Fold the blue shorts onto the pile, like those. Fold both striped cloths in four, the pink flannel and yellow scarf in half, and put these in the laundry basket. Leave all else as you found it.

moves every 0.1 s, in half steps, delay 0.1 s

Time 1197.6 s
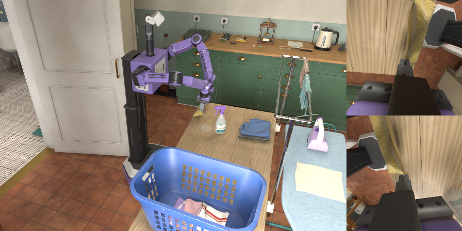C531 R556790738491600503594510466002e505699688 L568790773491600504406490534002e550683832

R536536488 L537538486e514544484
R534534487499500497500 L534538487499500497500
R532530488500500496500 L532536488498500495500
R532530488498500495500 L531534490498500495500
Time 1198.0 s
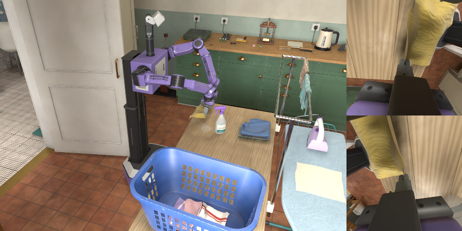C531 R563797736491600503594509466002e507705692 L575797771491600503406491534002e552691828

R529528489497500492500 L531532490497500492500
R527526490497500492500 L528530491497500492500
R519516493499500493500 L519522493497500492500
hold
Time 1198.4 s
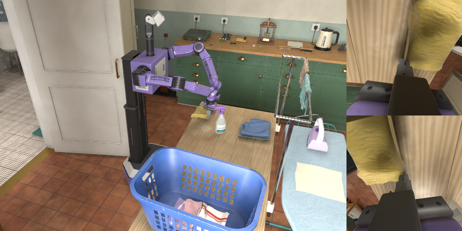C531 R568802734495600502594505466002e508708694 L580803769495600502406495534002e553695826

hold
hold
hold
hold
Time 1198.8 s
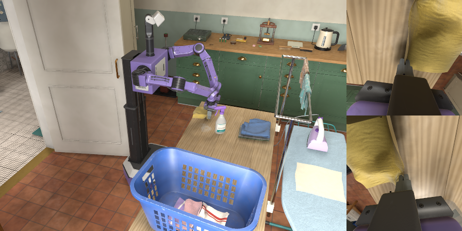C531 R569803734497600502594504467002e508709694 L581804769497600501406497534002e553695825

hold
R497498501
hold
hold
R500500500
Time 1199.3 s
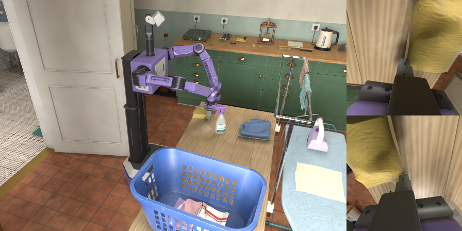C531 R569803734497600502594504466002e508708694 L581804769497600501406497534002e553695825

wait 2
R508498497497500497523
R519494493496500494540e500502500
R525484489498500495534
R525474489499500497509
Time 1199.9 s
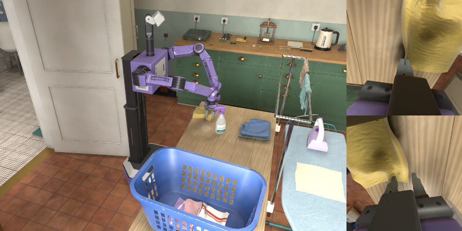C531 R572802733499600500594501466044e508709694 L581804769497600501406497534002e553695825

R519466491
R513462495
R506464496
R503470497
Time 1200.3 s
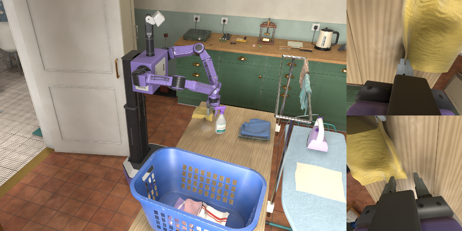C531 R575795732500600500594500467049e508706694 L581804769497600501406497534002e553695825

R500482500
R500492500500500500503
hold
hold
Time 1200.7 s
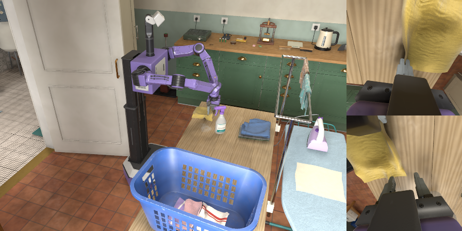C531 R575793731500600500594500467052e508704694 L581804769497600501406497534002e553695825

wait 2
R495512502500498500500
R488526503500494500500
R481538502500490500500
R481542502500488500500e499524493
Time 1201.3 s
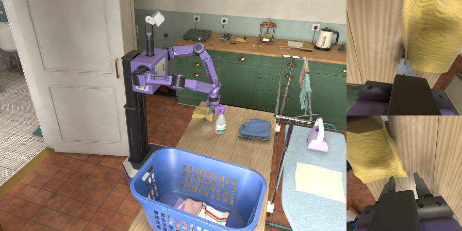C531 R573796732500600500595500470052e508706693 L581804769497600501406497534002e553695825

R486540502500488500500
R491536500500490500500
R496528500
R498520499
